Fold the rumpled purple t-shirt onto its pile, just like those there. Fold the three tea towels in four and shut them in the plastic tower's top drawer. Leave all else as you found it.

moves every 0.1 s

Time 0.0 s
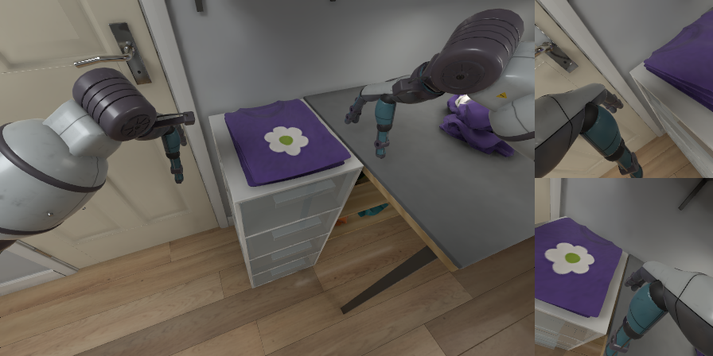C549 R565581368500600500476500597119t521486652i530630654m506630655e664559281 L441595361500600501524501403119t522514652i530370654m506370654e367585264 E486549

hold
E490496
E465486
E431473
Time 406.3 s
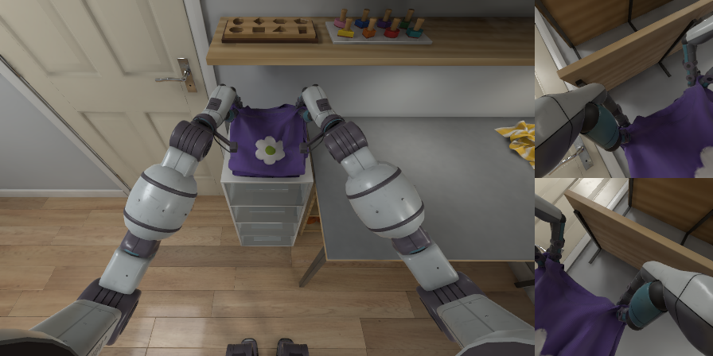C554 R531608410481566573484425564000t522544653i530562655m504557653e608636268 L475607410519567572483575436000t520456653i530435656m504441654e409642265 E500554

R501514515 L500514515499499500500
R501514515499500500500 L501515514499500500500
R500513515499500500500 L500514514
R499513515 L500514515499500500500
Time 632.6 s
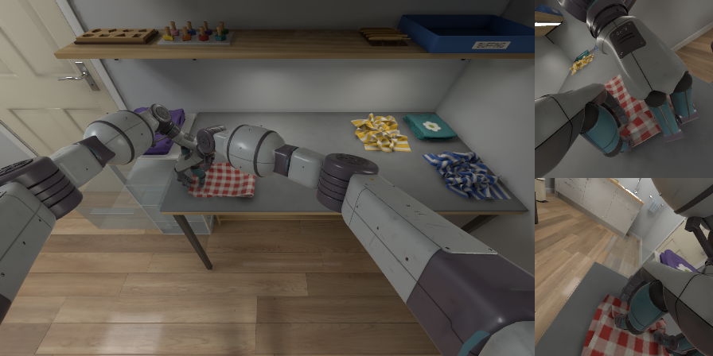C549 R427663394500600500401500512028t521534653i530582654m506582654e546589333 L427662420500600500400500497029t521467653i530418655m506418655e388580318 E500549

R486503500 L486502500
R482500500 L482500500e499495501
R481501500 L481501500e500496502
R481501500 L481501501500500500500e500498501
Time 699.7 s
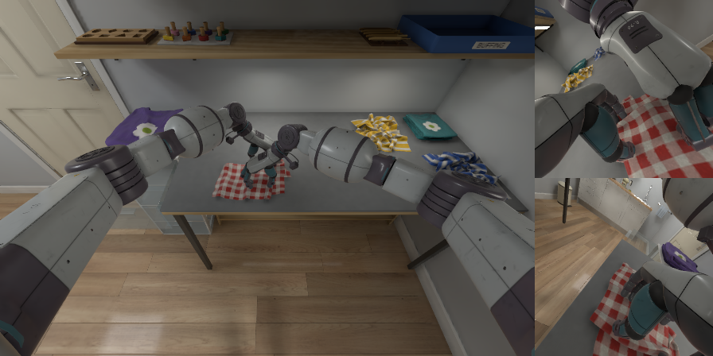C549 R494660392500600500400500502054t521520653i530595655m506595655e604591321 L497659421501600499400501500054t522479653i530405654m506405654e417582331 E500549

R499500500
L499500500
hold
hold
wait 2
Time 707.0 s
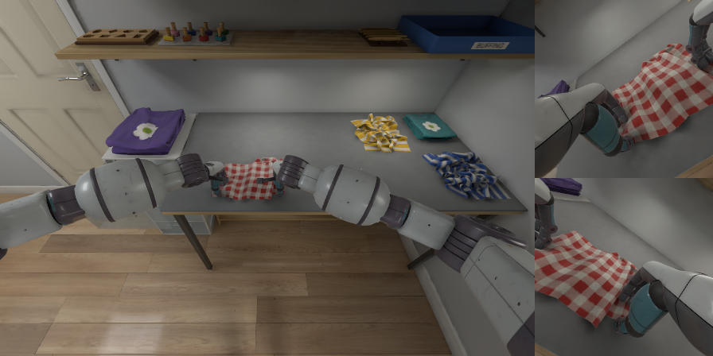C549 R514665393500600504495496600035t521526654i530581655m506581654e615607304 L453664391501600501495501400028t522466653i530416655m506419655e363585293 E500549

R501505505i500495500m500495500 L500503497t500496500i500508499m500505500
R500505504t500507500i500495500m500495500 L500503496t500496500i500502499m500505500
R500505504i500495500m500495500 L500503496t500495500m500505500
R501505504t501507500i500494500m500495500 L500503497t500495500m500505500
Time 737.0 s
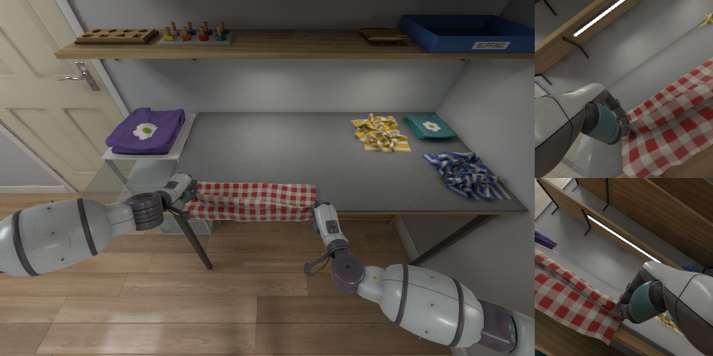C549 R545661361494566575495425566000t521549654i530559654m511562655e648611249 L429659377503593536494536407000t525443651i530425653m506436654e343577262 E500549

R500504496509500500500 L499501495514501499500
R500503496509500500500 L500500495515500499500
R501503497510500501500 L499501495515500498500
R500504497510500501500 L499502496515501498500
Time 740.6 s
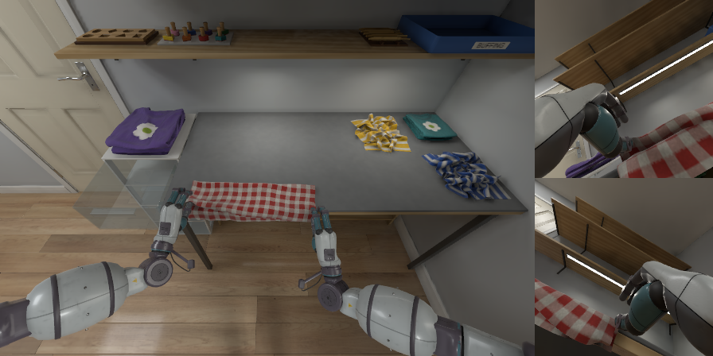C549 R545664355492515599499401515031t521532653i530583655m506584655e634625247 L428656368510536593497593465031t521468653i530417654m506417654e350600247 E500549

R500503492502500500500 L500504484502500500500e498499497
R500503492502500500500 L499503484503500500500
R500503493502500500500 L500503484
R500502493502500500500 L500503485502500500500
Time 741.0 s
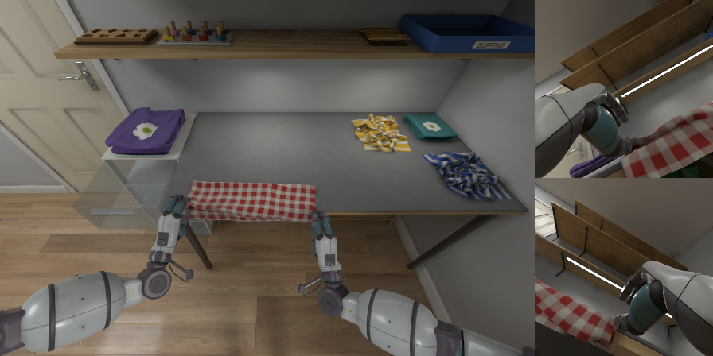C549 R545665352492512599499401511031t521532653i530583655m506584655e634626245 L428657361510533594497595467031t521468653i530417654m506417654e349599244 E500549

R500502493 L500504485502500500500
R500503493501500501500 L500505485502500500500
R500502493502500501500 L500505485502500500500
R500502492502500500500 L500505486502500500500
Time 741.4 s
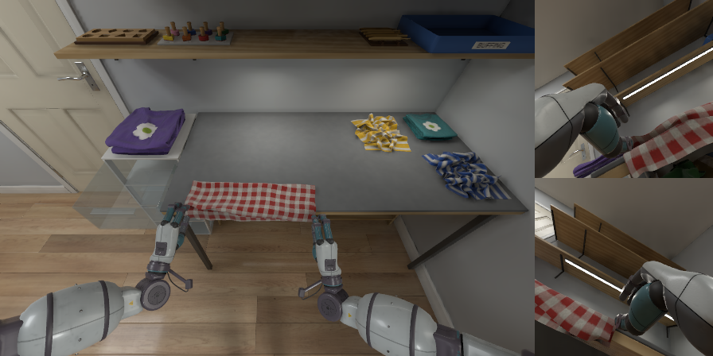C549 R545666349492509599499400509031t521532653i530583655m506584655e634626244 L428659355510530595497595470031t521468653i530417654m506417654e349600242 E500549

R500502493 L500505486502500499500
R500503493501500500500 L500505485502500499500
R500503493 L500505485
R500502493502500500500 L500504487502500500500
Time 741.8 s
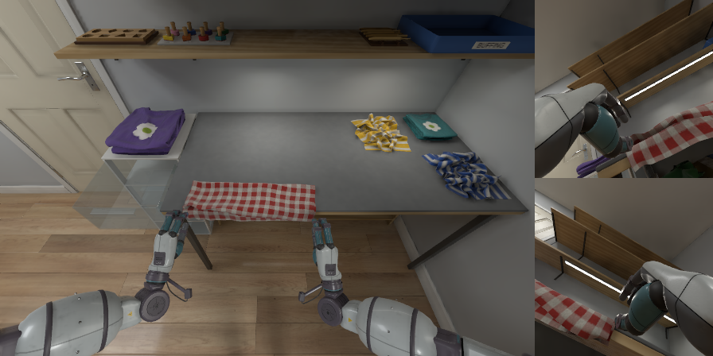C549 R545667346492508599499400508031t521532653i530583655m506584655e633627243 L428661349510528596498596473031t521468653i530417654m506417654e349601239 E500549

R500501495 L500502492
hold
hold
hold
L500495502494500501500t500499500m500502500
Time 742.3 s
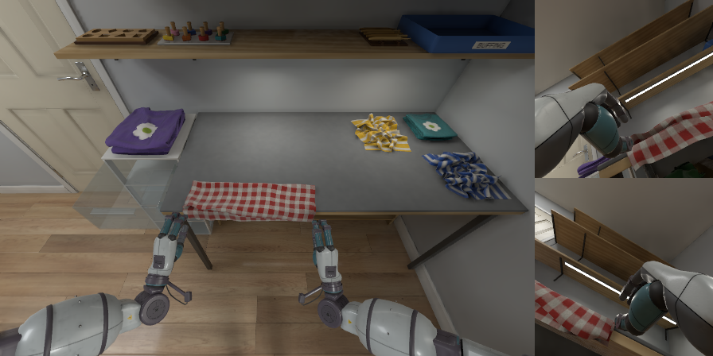C549 R545667345492507599499400507031t521532653i530583655m506584655e633627242 L428661347510526596498596474031t521468653i530417654m506417654e349601239 E500549

L500489503489500501500m500501500
L499485504487500501500t501491498i500505499m500503499
L500486503486500502500t500498500i500502500m500501500
L500485504486500502500t500496500i500502500m500502500
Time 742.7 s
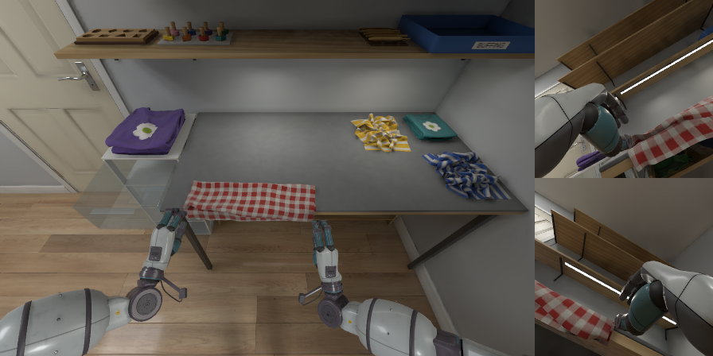C549 R545667345492507599499400507031t521532653i530583655m506584655e633627242 L428657349509543590496590457023t522463652i530420654m506419654e344592238 E500549

L500486504486500501500t501490498i500506499m500504499
L500486504487500501500t500502500i500499500m500499500
L500486505487501501500t500505501i500498501e489474504
L499490508485500501500e491476506
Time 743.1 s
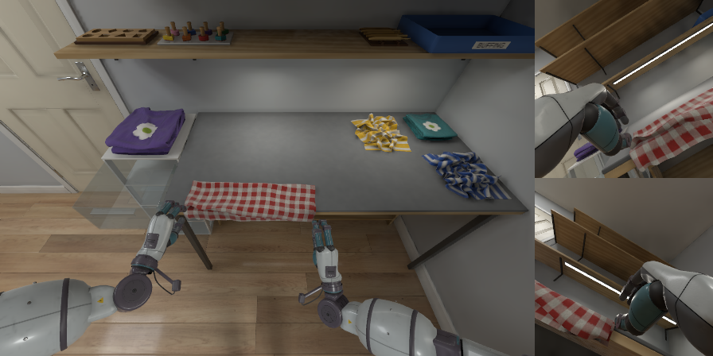C549 R545667345492507599499400507031t521532653i530583655m506584655e633627242 L428652350508560579494580440022t522462652i530420654m506420654e339581238 E500549

L499494511484500502500
R500500501 L500496512485500502500
L500497512484500501500
L500497513484500501500
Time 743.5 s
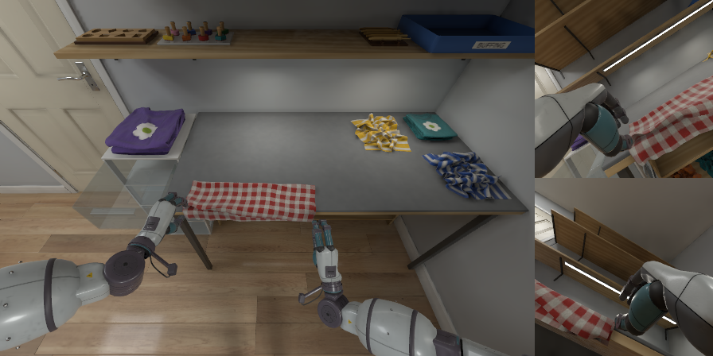C549 R545667345492507599499400507031t521532653i530583655m506584655e633627242 L428651354506577563493564423026t522465653i530419655m506419654e337575241 E500549

L500496513484500502500
L500497513484500502500
L500497513484499501500
L500498513484499501500
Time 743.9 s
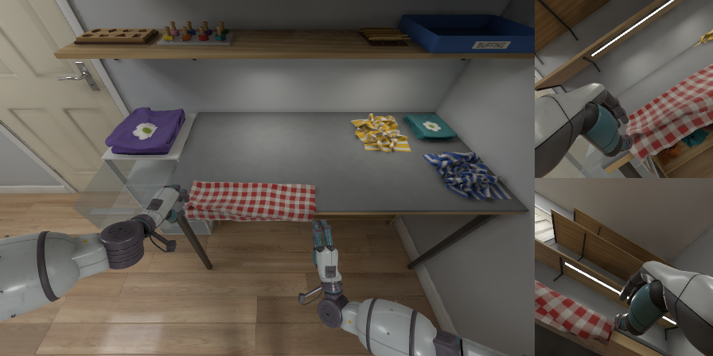C549 R545667345492507599499400507031t521532653i530583655m506584655e633627242 L428650359504590544493544411026t522465653i530419655m506419654e337571246 E500549

L500498513484500502500
L500498513484500502500
L500498513484499501500
L500500512485499501500e505496523
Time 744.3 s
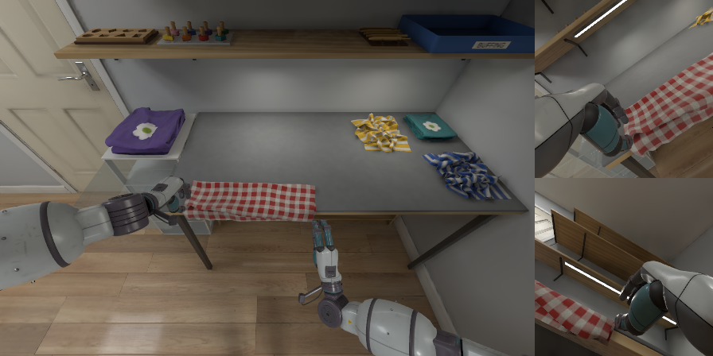C549 R545667345492507599499400507031t521532653i530583655m506584655e633627242 L427650364502597523493523403026t522465653i530419655m506419654e339570255 E500549

L501504510486499501500
L501505509486499501500
L501506509486499501500
L500506510486499501500
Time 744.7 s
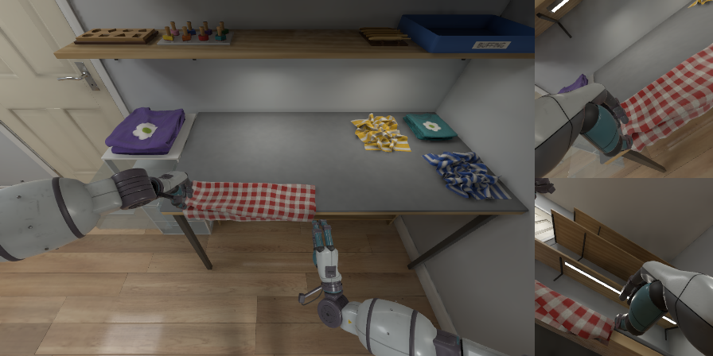C549 R545667345492507599499400507031t521532653i530583655m506584655e633627242 L428652367501600502494502400026t522465653i530419655m506419654e342571264 E500549

L500506510486499501500
L500506510487499501500
L501506510488499501500
L500504506492500501500
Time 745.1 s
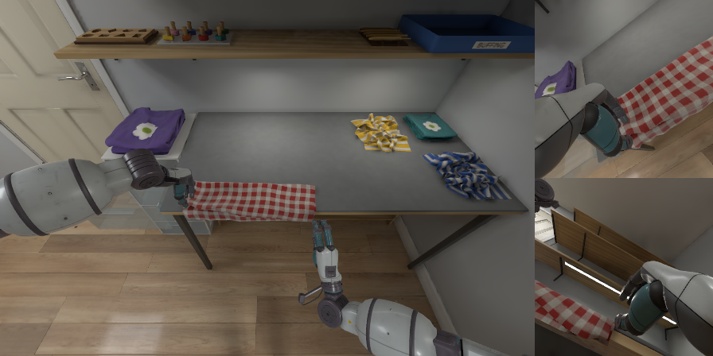C549 R545667345492507599499400507031t521532653i530583655m506584655e633627242 L428655370500598483495483402026t522465653i530419655m506419654e346573273 E500549

hold
hold
hold
hold
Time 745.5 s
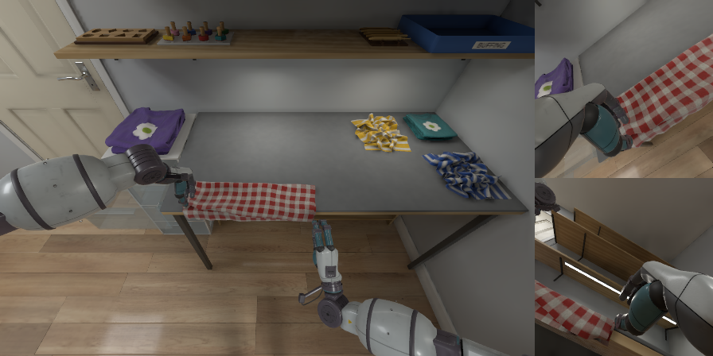C549 R545667345492507599499400507031t521532653i530583655m506584655e633627242 L427655371499598480495480402026t522465653i530419655m506419654e347573275 E500549

hold
L501500500
L501500500
hold
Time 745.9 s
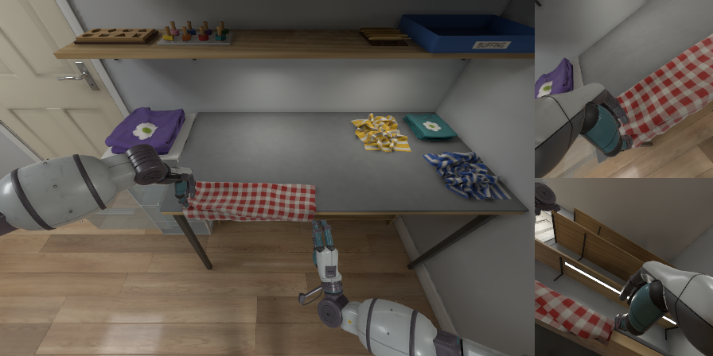C549 R545667345492507599499400507031t521532653i530583655m506584655e633627242 L428655371499598480495480402026t522465653i530419655m506419654e347573275 E500549

hold
L502501502t500502500i500498500m500498500
L503502503t500506500i500495500m500495500
R500500500 L504502503t500509500i500492500m500492500
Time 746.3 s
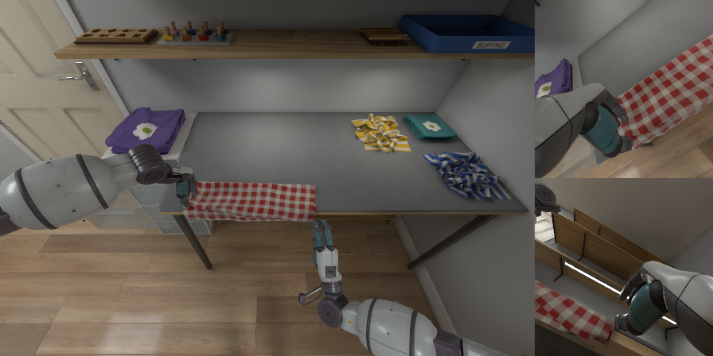C549 R545667345492507599499400507031t521532653i530583655m506584655e633627242 L429655372499598480495480402033t522469653i530415655m506415654e348574275 E500549

L503502503t500510500i500490500m500490500
L503503503t500511500i500489500m500489500
L503503503t500509500i500491500m500491500
L504502503
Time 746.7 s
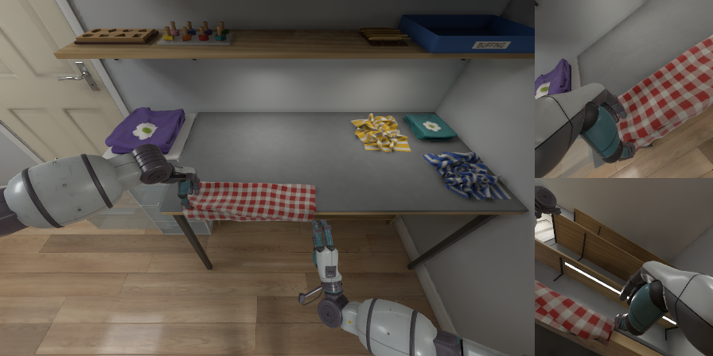C549 R545667345492507599499400507031t521532653i530583655m506584655e633627242 L430656373499598480495480402058t521481653i530403655m506403654e349575277 E500549

L504502503
L502503502
L500505501
L500505500
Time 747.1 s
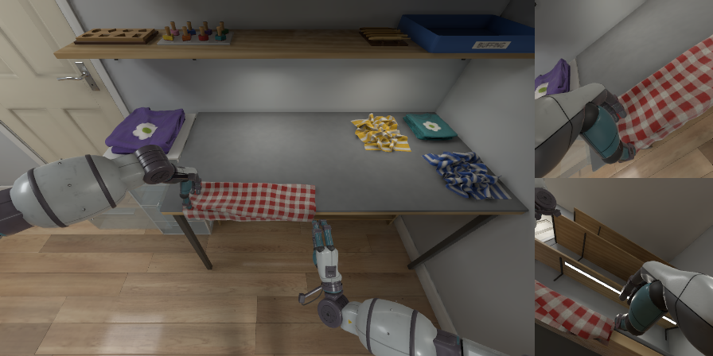C549 R545667345492507599499400507031t521532653i530583655m506584655e633627242 L431658374499598480495480402060t521482653i530402655m506401654e350576278 E500549

L500505500
L500504501
L500505501
L500505500
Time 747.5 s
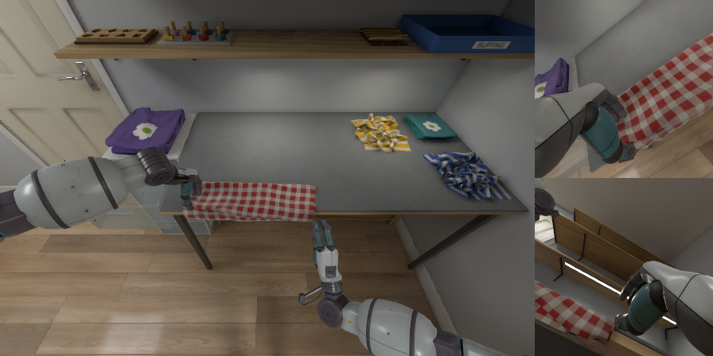C549 R545667345492507599499400507031t521532653i530583655m506584655e633627242 L431660374499598480495480402060t521482653i530402655m506401654e350577278 E500549

L500506500
L500505500
L500505500e501499501
L500503500e500498501
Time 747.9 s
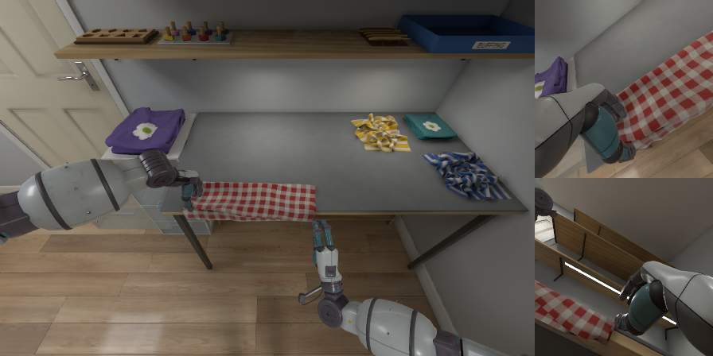C549 R545667345492507599499400507031t521532653i530583655m506584655e633627243 L431662374499598480495480402060t521482653i530402655m506402654e351578278 E500549

hold
hold
hold
L500501495
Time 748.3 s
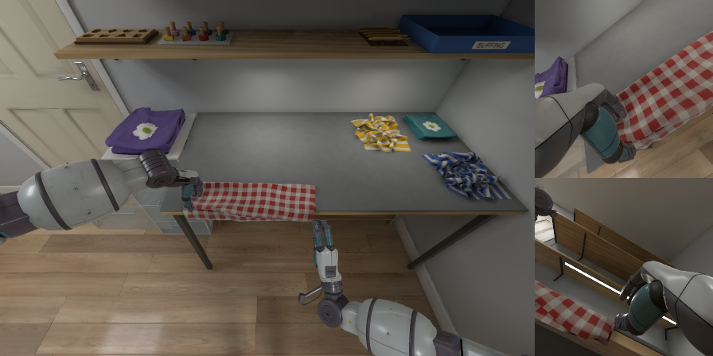C549 R545667345492507599499400507031t521532653i530583655m506584655e633627242 L431662374499598481495481402060t521482653i530402655m506402654e350577278 E500549

L500501491
L500501488
L499502488
L499502488
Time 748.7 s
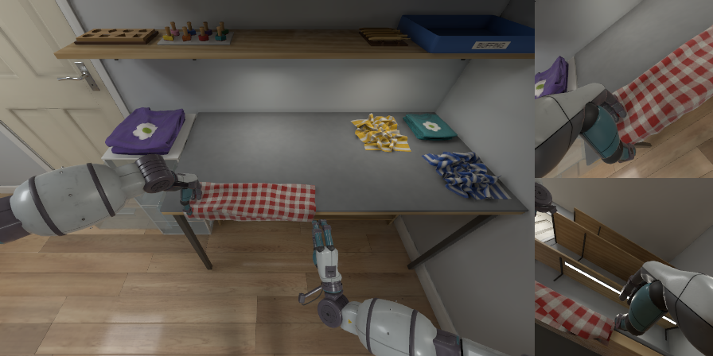C549 R545667345492507599499400507031t521532653i530583655m506584655e633627242 L431662370499598481495481402061t521482653i530400655m506401654e349577276 E500549

L500501488i500502499
L500501488
L500501488i500502500
L499501489
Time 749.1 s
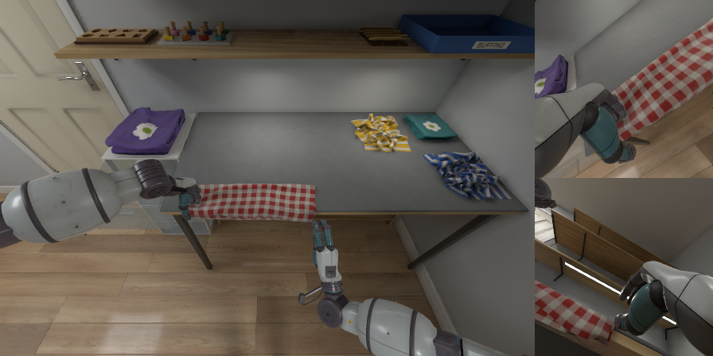C549 R545667345492507599499400507031t521532653i530583655m506584655e633627242 L431662365499598481495481402061t521483653i530402654m506401654e347576273 E500549

L500501489
L500501488
L500501489
L500501493
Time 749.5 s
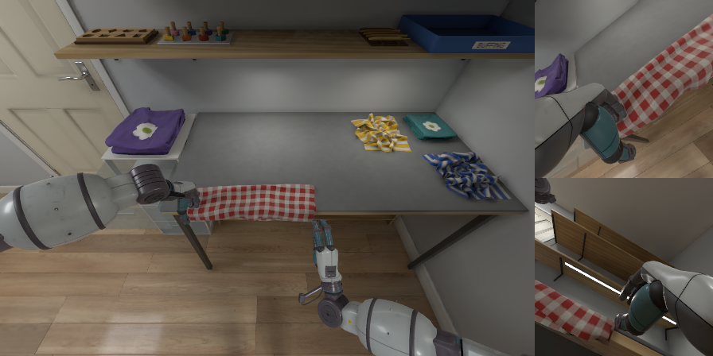C549 R545667345492507599499400507031t521532653i530583655m506584655e633627242 L431662360499598481495481402061t521483653i530402654m506401654e346575270 E500549

hold
hold
Lm500501500
hold
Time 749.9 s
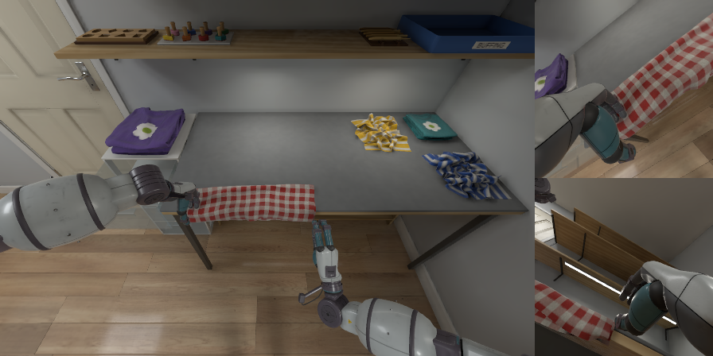C549 R545667345492507599499400507031t521532653i530583655m506584655e633627242 L431662360499598481495481402061t521483653i530402654m506402654e346575270 E500549

Lm501501501
hold
hold
hold
hold
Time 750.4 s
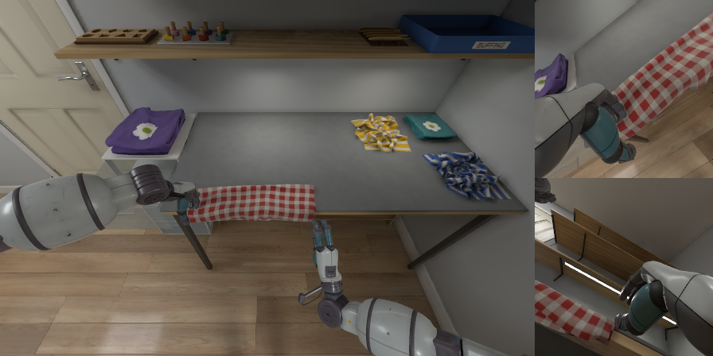C549 R545667345492507599499400507031t521532653i530583655m506584655e633627242 L431662360499598481495481402060t521483653i530402654m506402655e346575270 E500549

hold
Lm499499500
hold
L500501503
L499501508i500501501
L499501511m500499500
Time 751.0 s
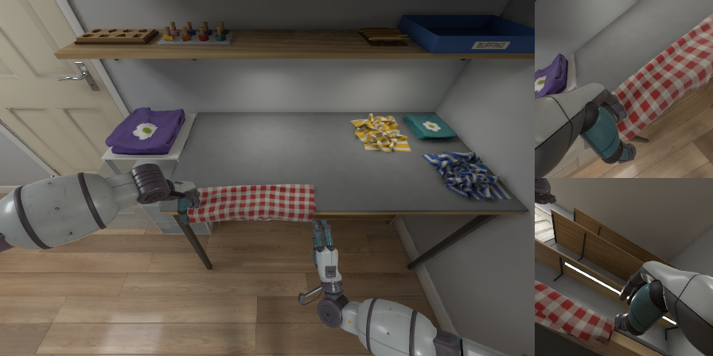C549 R545667345492507599499400507031t521532653i530583655m506584655e633627243 L431662362499598481495481402059t521483653i530404655m506403655e346576271 E500549

L500501512
L500501512i500498500e504500509
L500501512i500496500
L500501512m500498500
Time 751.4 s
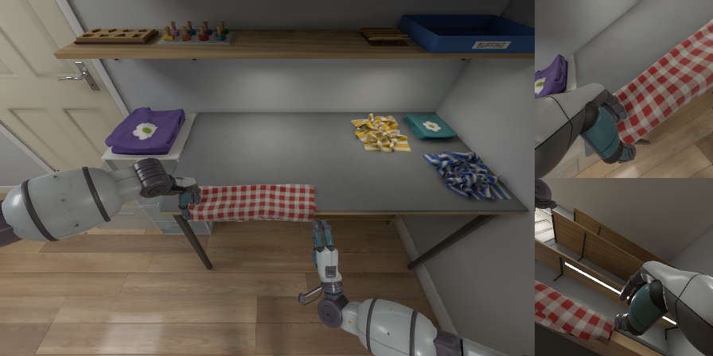C549 R545667345492507599499400507031t521532653i530583655m506584655e633627242 L431662366499598480495480402059t521483653i530405655m506402654e348576274 E500549

L500501512i500495500
L500501512
L500501511
L500501508i500496500
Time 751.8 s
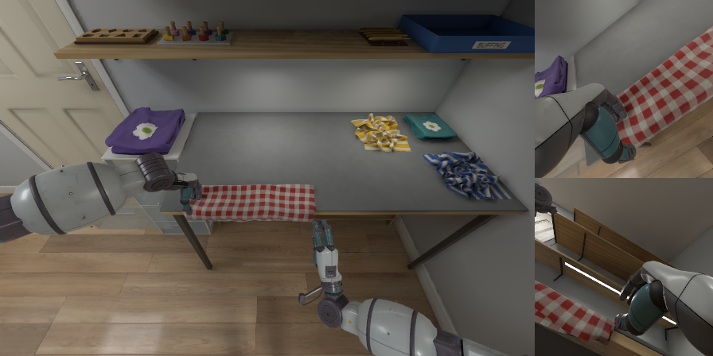C549 R545666345492507599499400507031t521532653i530583655m506584655e633627242 L431662371499598480495480402060t521483653i530403655m506401654e349577277 E500549

hold
Lm501499500
L500501501
Li500496499
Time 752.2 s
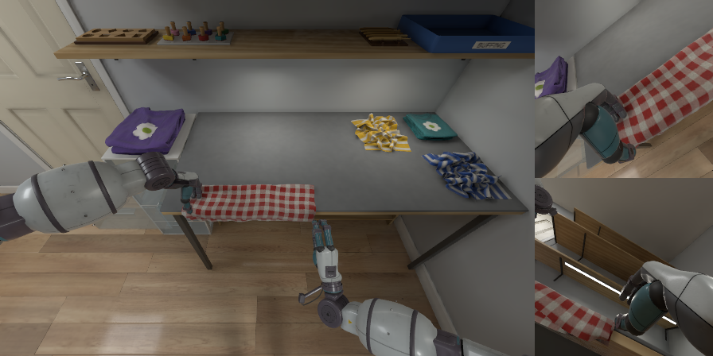C549 R545666345492507599499400507031t521532653i530583655m506584655e633627242 L431662372499598480495480402061t521483653i530402655m506401654e350577277 E500549

hold
Li501497500
L500501500m499500500
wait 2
Li500499500
hold
L500501497i500500501
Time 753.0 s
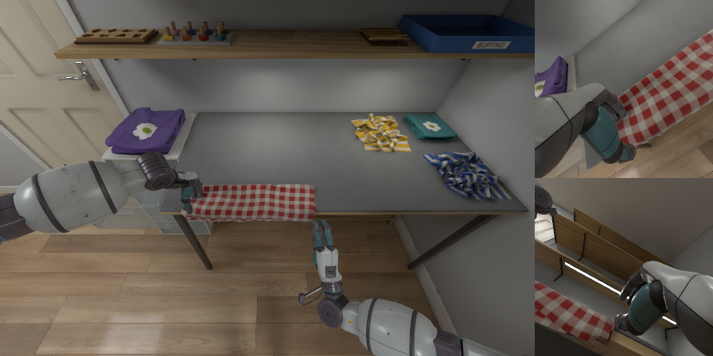C549 R545667345492507599499400507031t521532653i530583655m506584655e633627242 L431662372499598481495481402062t521483653i530400654m506401654e350577277 E500549

L500501493m500501501
L500501491
L500502490i500502500m500501500
L500500492i500503499
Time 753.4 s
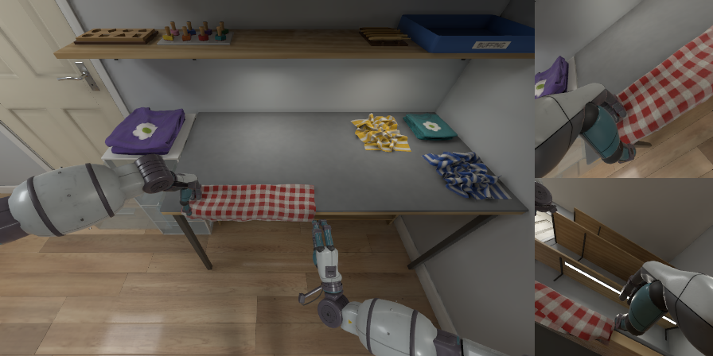C549 R545667345492507599499400507031t521532653i530583655m506584655e633627242 L431662369499598481495481402062t521483653i530399655m505402655e348577275 E500549

L500496495
L500493499i500503500
L500491500i500501500
L500492500
